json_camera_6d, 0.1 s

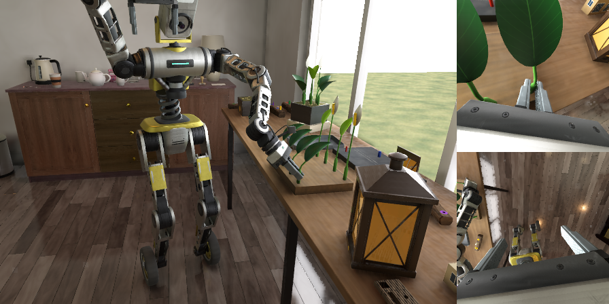R -218 -362 958, -1 94 35, -89 15 -43, 110. L 239 78 1083, 68 73 1, -35 33 -88, 11. Base. Camera 1315, 1 -94 -35
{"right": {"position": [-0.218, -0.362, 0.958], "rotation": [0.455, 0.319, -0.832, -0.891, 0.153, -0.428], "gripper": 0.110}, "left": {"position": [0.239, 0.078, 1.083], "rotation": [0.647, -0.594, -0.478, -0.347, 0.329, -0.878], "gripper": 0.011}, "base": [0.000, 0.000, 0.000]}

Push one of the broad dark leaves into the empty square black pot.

{"right": {"position": [-0.218, -0.362, 0.957], "rotation": [0.455, 0.319, -0.832, -0.891, 0.153, -0.428], "gripper": 0.110}, "left": {"position": [0.238, 0.073, 1.080], "rotation": [0.648, -0.594, -0.477, -0.347, 0.328, -0.879], "gripper": 0.000}, "base": [0.000, 0.000, 0.000]}
